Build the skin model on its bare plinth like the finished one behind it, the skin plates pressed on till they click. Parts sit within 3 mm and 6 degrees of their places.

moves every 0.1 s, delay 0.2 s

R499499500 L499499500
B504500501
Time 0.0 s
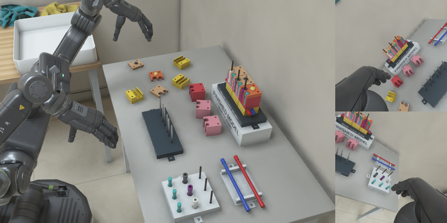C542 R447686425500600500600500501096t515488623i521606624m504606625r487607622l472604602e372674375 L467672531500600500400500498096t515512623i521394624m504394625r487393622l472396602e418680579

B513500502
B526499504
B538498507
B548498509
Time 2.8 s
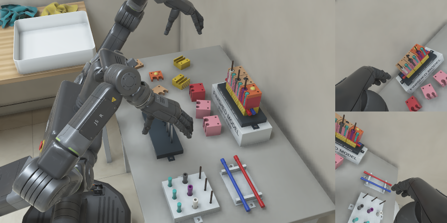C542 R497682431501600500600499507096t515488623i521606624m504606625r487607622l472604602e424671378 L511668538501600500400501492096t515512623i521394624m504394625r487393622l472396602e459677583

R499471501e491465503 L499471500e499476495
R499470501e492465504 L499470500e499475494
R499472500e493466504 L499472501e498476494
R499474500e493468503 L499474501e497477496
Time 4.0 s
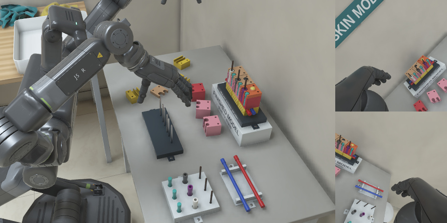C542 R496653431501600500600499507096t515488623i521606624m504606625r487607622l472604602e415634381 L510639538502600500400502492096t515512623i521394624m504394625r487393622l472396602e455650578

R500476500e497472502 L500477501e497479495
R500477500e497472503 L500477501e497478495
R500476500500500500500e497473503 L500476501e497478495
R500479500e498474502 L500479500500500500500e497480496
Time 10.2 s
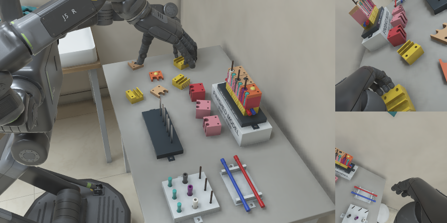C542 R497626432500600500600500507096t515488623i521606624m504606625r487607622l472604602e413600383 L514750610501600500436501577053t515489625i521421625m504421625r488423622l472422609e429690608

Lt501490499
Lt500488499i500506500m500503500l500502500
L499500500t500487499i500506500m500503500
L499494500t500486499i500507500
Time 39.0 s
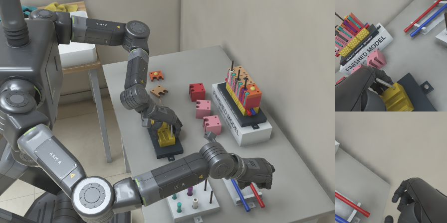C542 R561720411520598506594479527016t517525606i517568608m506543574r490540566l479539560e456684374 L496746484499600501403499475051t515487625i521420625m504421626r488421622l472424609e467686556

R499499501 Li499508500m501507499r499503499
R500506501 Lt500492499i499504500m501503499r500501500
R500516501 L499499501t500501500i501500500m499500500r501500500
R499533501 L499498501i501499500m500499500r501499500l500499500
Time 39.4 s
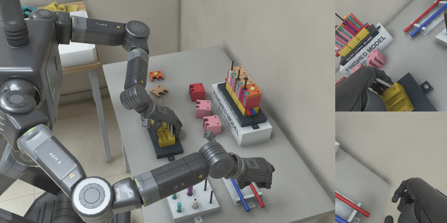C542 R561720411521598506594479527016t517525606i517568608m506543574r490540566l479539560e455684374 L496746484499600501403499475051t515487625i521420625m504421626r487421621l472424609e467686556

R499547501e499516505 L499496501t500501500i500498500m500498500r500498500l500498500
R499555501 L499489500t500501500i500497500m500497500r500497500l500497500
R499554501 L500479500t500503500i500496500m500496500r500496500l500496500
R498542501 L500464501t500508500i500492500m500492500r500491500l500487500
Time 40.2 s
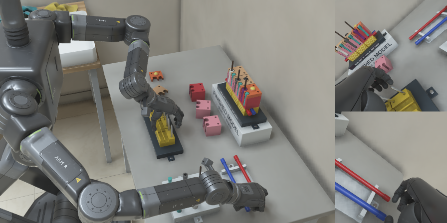C542 R561749411520598506594479527016t517525606i517568608m506543574r490540566l479539560e455695378 L496729484499600501403500476071t515497625i521411625m504410626r487410622l473409609e469678557

L513485532500522500500
L519492545499529500500
L521497550499533500500
L522501552499535499500e463494565
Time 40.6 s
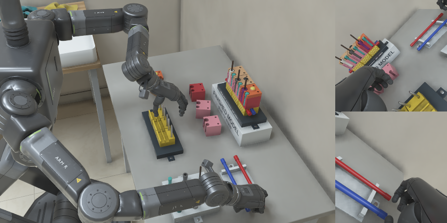C542 R561750411521598506594479527016t517525606i517568608m506543574r490540566l479539560e455695378 L500723492499600502400499495072t515497624i521410625m504410626r487409621l472409609e467674567

L521504552499536500500e463494554
L522505552499536500500e464494546
L522506552499535500500e470494534
L521506549499533499500e478496523
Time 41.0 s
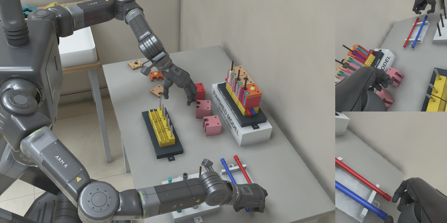C542 R561749412521598506594479527016t517525606i517568608m506543574r490540566l479539560e455695378 L508724511499600501408499540072t515497624i521410625m504409626r487409621l472409608e454671591

L520506546499531499500e486501513
L520506543499530499500
L519506543500530499500
L518508544500531499500
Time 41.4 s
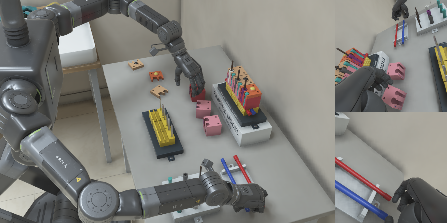C542 R561749411521598506594479527016t517525606i517568608m506543574r490540566l479539560e455696378 L517727530500600500433499574072t515497624i521410625m504409626r487409621l472409608e445670601

L518508544500532499500
L517507539499529499500
L512505529499522499500
L507502518500514499500
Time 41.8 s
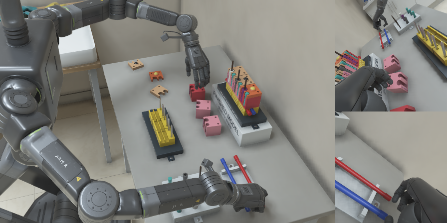C542 R561750412521598506594479527016t517525606i517568608m506543574r490540566l479539560e455695378 L524730547500600500467500594072t515497624i521410625m504409626r487409621l472409608e446675599

L502501509
L500500503501502500500
hold
hold
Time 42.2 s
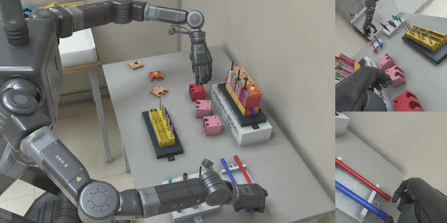C542 R561749412521598506594479527016t517525606i517568608m506543574r490540566l479539560e455695378 L527731553501600499483501599072t515497624i521410625m504409626r487409621l472409608e451678593

R498506501t500501500i500498500
R498513501t501505500i501495500
R498517500
R499514499500501500500i501495500
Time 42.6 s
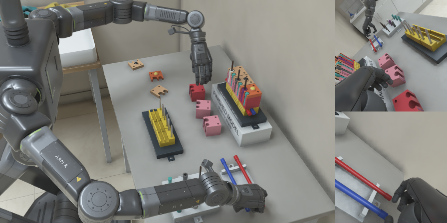C542 R561752412520598506594479527014t517527606i517566608m506543574r490540566l479539560e455696379 L527731553500600500483500599072t515497624i521410625m504409626r487409621l472409608e451678593

R499508500t500502500i500495500
Ri500495500
Rt500502500i501495500
Rt500503500i501495500
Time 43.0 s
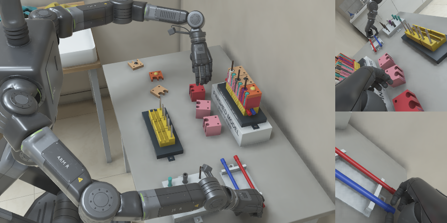C542 R561756412520598506594479526006t518531606i518560608m506543574r490540566l479539560e455698380 L527731553500600500483500599072t515497624i521410625m504409626r487409621l472409608e451678593

Rt500504500i501495500
Rt500502499i500497498
Rt501508496i501492495m500500497r500500497l500500498
R499497500t502513492i503487491l500500497
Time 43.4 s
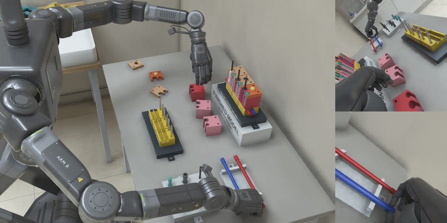C542 R561756412520598506594479526003t518532607i519557609m506543574r490540566l479539560e455698380 L527731553501600500483500599072t515497624i521410625m504409626r487409621l472409608e451678593

R499490500t502514492i503486491m500500497r500500497
R499479500t501516492i503484490m500500497r500500497l501500497
R498463501500500500500t501515492m500500497r500500497
R496451504m500500497r500500497l501501498
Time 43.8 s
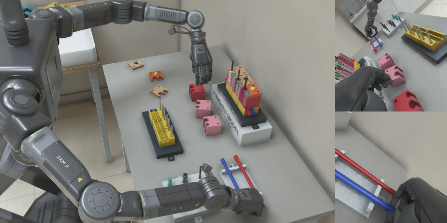C542 R561753412520598506594479526002t518534606i519557608m506544570r490540562l479539557e455697379 L527731553500600500483500599072t515497624i521410625m504409626r487409621l472409608e451678593

R488445512500500501500m500500497r500500497l500500498e498478485
R477449523500500503500e496479485
R464456536501500504500m500500497r500501497l500500498
R457464545501500505500 L499498500
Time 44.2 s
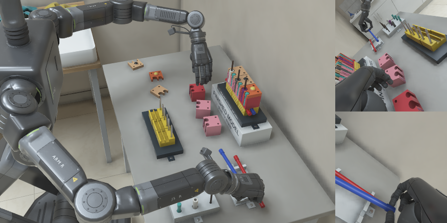C542 R557735416519598506594480526001t518534606i520557608m506544567r490540559l479539554e453690374 L527731553500600500483500599072t515497624i521410625m504409626r487409621l472409608e451678593

R451472550501500506500
R450479551501500506500m500501498r499501499l500501499
R448484553501500506500
R448487554501500506500
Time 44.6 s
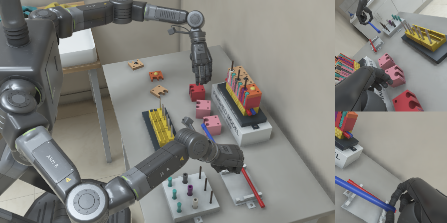C542 R539723433513599507596486526001t518534606i520557608m506544564r490541557l479540552e451687371 L527731553500600500483500599072t515497624i521410625m504409626r487409621l472409608e451678593

R448490554501500506500t502515492r500502499l500501499e513500513
R448492554501500506500
R448494554501500507500
R449496553501500507500
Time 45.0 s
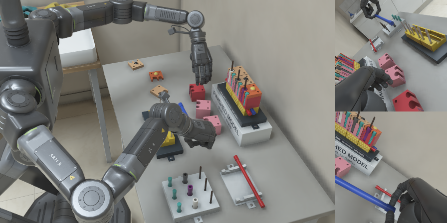C542 R520719453506600508596492525002t518534606i520557608m506545563r490543556l478541551e455687375 L527731553500600500483500599072t515497624i521410625m504409626r487409621l472409608e451678593

R454498546501500506500
R462501538501500504500
R475509524
R487520512
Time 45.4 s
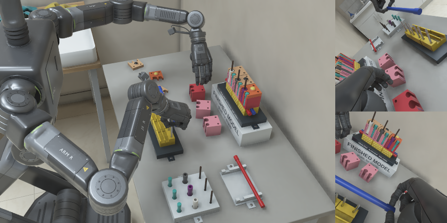C542 R502719472499600509597499525002t518534606i520557608m506545563r490543556l478541551e463691386 L527731553500600500483500599072t515497624i521410625m504409626r487409621l472409608e451678593

R495536504500500501500e493516500
R499546500501500501500e489519497
R499544499e489518496
R499532498
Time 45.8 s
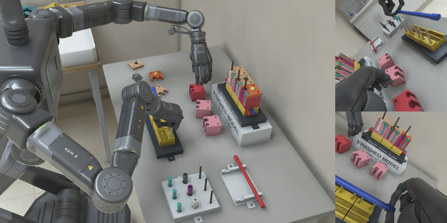C542 R499728475498600509597500525002t518534606i520557608m506545563r490543556l478541551e462694388 L527731553501600500483500599072t515497624i521410625m504409626r487409621l472409608e451678593

R499514499
R499504499
R499500500
hold
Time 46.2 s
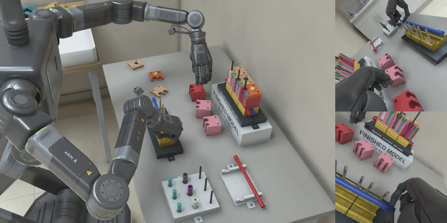C542 R499739475498600509597500525002t518534606i520557608m506545563r490543556l478541551e459700387 L527731553501600500483500599072t515497624i521410625m504409626r487409621l472409608e451678593

hold
hold
hold
R499498498
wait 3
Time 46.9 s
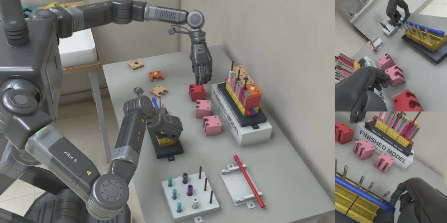C542 R499739475498600509597500525002t518534606i520557608m506545563r490543556l478541551e459700386 L527731553500600500483500599072t515497624i521410625m504409626r487409621l472409608e451678593

R499502500497503499500
R498505501494505498500
R498508501495505498500
R498508500497502499500
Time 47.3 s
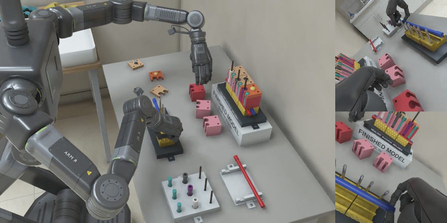C542 R499740475498600507597500523002t518534606i520557608m506545563r490543556l478541551e459700387 L527731553500600500483500599072t515497624i521410625m504409626r487409621l472409608e451678593

R499508499496501499500
R499507500495500498500
R500506500496498499500
R500504500498496500500
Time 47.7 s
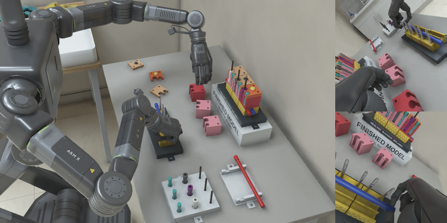C542 R499744475501600500598499520002t518534606i520557608m506545563r490543556l478541551e461702391 L527731553501600500483500599072t515497624i521410625m504409626r487409621l472409608e451678593

R500502499499495500500
R500501499500494500500
R500501500501494500500
R500501500501495501500
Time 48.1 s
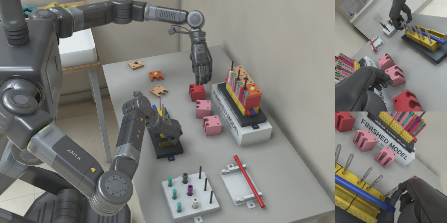C542 R499745475501600498597500525002t518534606i520557608m506545563r490543556l478541551e460702391 L527731553500600500483500599072t515497624i521410625m504409626r487409621l472409608e451678593

R499504499503498501500
R499507498505501501500
R498509498507502502500
R499508499506502502500
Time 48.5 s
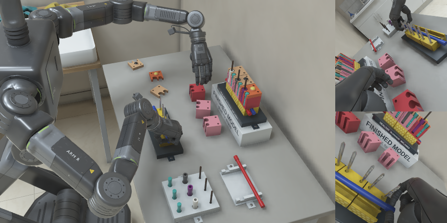C542 R499746475500600501596500529002t518534606i520557608m506545563r490543556l478541551e460702389 L527731553500600500483500599072t515497624i521410625m504409626r487409621l472409608e451678593

R499505499504501501500
R499502500502501500500
Rt502515492
R499499500
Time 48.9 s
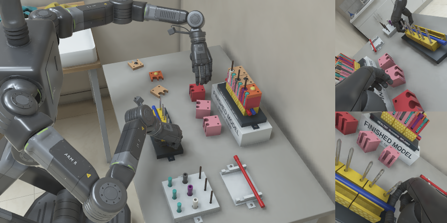C542 R499750475498600507596500527002t518534606i520557608m506545563r490543556l478541551e457704387 L527731553500600500483500599072t515497624i521410625m504409626r487409621l472409608e451678593

hold
Rt501508496i500492495
Rt499500500i500499500
R499498499t500499500i501501500
R499497499t500498500i501501500
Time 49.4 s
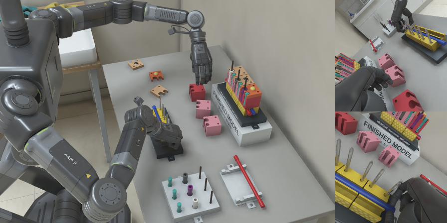C542 R499750475498600508596500527002t518534606i518557609m506545563r490543556l478541551e457704387 L527731553500600500483500599072t515497624i521410625m504409626r487409621l472409608e451678593

R499493500t500497500i500502499
R499487500i500502499
R502479498t500492501i499510499m500499504r500499504l500500502e506488498
R507474493t499494500i498509500m500498507l500499503e506483495
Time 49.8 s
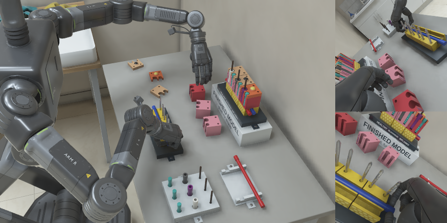C542 R499748475498600508596500527006t518531607i519559608m506545563r490543556l478541551e457704387 L527731553500600500483500599072t515497624i521410625m504409626r487409621l472409608e451678593

R519472483500500498500m500498507r500498507l501498506
R532474472500500497500i499502500m500500506r500500504
R545479462500500496500t500501500m500501504r500501503l500500503
R551484457500500496500m500501503r500500502l500500502
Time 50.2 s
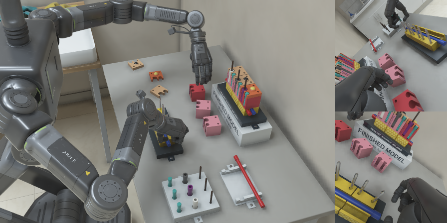C542 R505738470500600507596498527016t517525607i518568608m506543571r490541562l479539556e458697383 L527731553501600500483500599072t515497624i521410625m504409626r487409621l472409608e451678593

R552490455499500495500
R553493455499500494500m500500501
R553498455500500494500r500499501l501500501e497490491
R554502454500500495500
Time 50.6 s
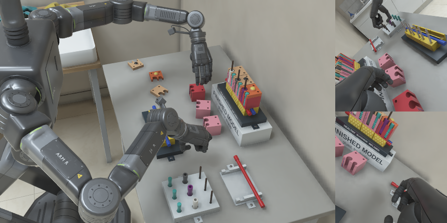C542 R523734455505600507596494527016t517526607i518569608m506544574r490541564l478539558e456692378 L527731553500600500483500599072t515497624i521410625m504409626r487409621l472409608e451678593

R553506455500500495500r500499501
R553510455499500495500
R552514456499501494500r500500501
R551518458500501494500
